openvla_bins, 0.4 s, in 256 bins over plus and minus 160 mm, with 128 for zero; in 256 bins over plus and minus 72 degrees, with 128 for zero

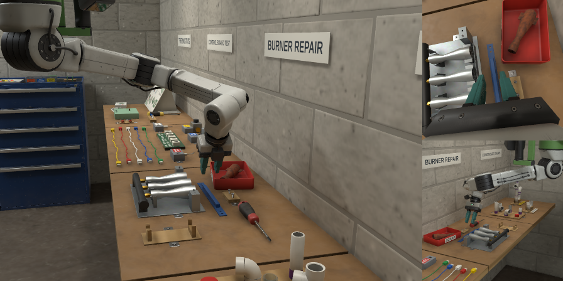R -4 84 1306, -14 72 68, 97 -5 25, 32. Base. Camera 481, 1 -97 -23

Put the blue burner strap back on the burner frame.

128 135 129 128 128 128 87 128 128 128
